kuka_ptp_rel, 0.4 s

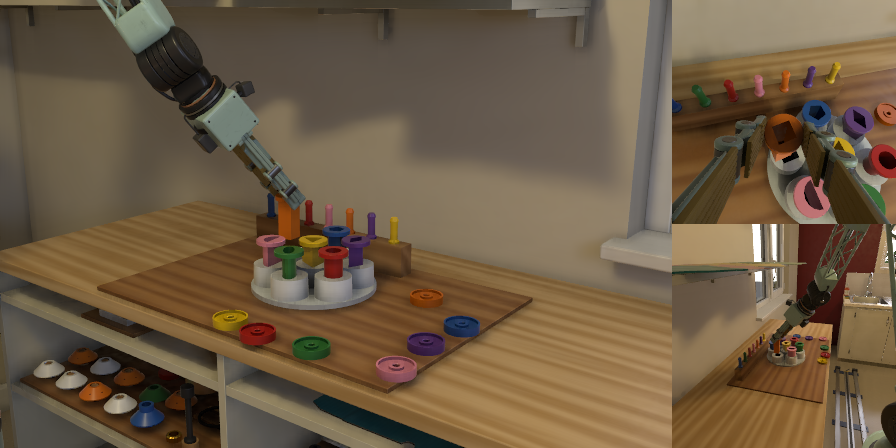R joints 50 14 133 99 19 -122, 550 -451 1058, 60 -22 -77, -36 -93 -2, 49. Torso joints 43. Base. Camera -573 -1493 1423, 75 61 -27, 63 -78 0

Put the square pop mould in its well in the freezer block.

PTP_REL {A1 0.64, A2 1.73, A3 0.24, A4 5.94, A5 0.49, A6 -6.48}
GRIP(39.5)
